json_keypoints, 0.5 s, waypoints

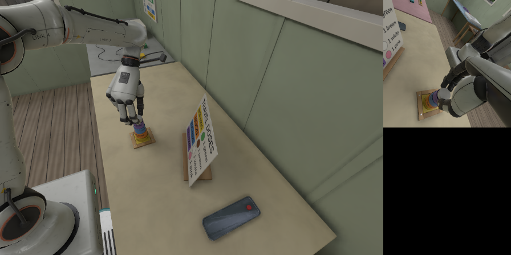R 411 264 136, 1 0 -100, -63 -78 0, 29, tips 22 40 177, 34 90 178, 10 92 178, -14 61 79, -31 59 72. Base. Camera 368 -295 625, 32 61 -72, 90 -44 4
{"arm": {"points": [409.7, 264.6, 255.9, 426.8, 283.2, 136.0, 395.8, 244.8, 135.8], "thumb": [22.3, 40.3, 176.9], "index": [34.4, 89.9, 178.0], "middle": [9.6, 92.1, 177.9], "ring": [-14.4, 60.9, 79.4], "little": [-31.3, 59.2, 72.5]}, "base": [0.0, 0.0, 0.000]}

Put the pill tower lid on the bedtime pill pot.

{"arm": {"points": [410.2, 263.1, 252.6, 428.1, 264.4, 132.7, 393.5, 262.2, 132.6], "thumb": [24.5, 54.2, 173.8], "index": [33.0, 83.4, 176.3], "middle": [9.4, 85.1, 175.9], "ring": [-14.9, 60.8, 79.4], "little": [-30.6, 59.1, 72.6]}}
